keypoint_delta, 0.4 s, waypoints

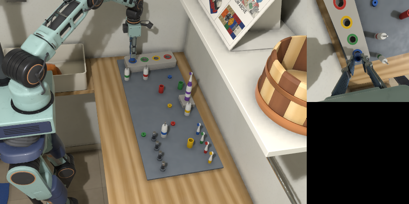R -41 1027 1438, 0 100 0, 23 0 -97, 23. Base. Camera 1132, 4 69 72, 100 -6 0

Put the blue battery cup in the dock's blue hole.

R500509501503500494501500506 B500500500
